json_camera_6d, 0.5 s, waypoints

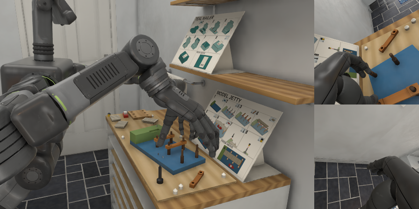R 64 90 564, 0 96 27, 97 7 -24, 96, tips 15 -12 123, 21 106 124, 4 106 125, -13 107 122, -28 104 102. L 131 132 1090, -1 96 26, -61 -21 76, 44, tips 15 -17 124, 24 -76 126, 7 -76 126, -10 -41 63, -21 -39 57. Base. Camera 1295, 0 -96 -27
{"right": {"position": [0.064, 0.090, 0.564], "rotation": [0.248, -0.265, 0.932, 0.969, 0.070, -0.238], "gripper": 0.096, "thumb": [0.015, -0.012, 0.123], "index": [0.021, 0.106, 0.124], "middle": [0.004, 0.106, 0.125], "ring": [-0.013, 0.107, 0.122], "little": [-0.028, 0.104, 0.102]}, "left": {"position": [0.131, 0.132, 1.090], "rotation": [-0.793, 0.154, -0.590, -0.609, -0.215, 0.763], "gripper": 0.044, "thumb": [0.015, -0.017, 0.124], "index": [0.024, -0.076, 0.126], "middle": [0.007, -0.076, 0.126], "ring": [-0.010, -0.041, 0.063], "little": [-0.021, -0.039, 0.057]}, "base": [0.000, 0.000, 0.000]}

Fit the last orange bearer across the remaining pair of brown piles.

{"right": {"position": [0.065, 0.091, 0.563], "rotation": [0.248, -0.267, 0.931, 0.969, 0.071, -0.238], "gripper": 0.096, "thumb": [0.015, -0.012, 0.123], "index": [0.021, 0.106, 0.124], "middle": [0.004, 0.106, 0.125], "ring": [-0.013, 0.107, 0.122], "little": [-0.028, 0.104, 0.102]}, "left": {"position": [0.166, 0.228, 0.976], "rotation": [-0.524, 0.238, -0.818, -0.852, -0.141, 0.504], "gripper": 0.045, "thumb": [0.015, -0.016, 0.124], "index": [0.024, -0.076, 0.126], "middle": [0.007, -0.076, 0.126], "ring": [-0.010, -0.040, 0.066], "little": [-0.021, -0.040, 0.059]}, "base": [0.000, 0.000, 0.000]}
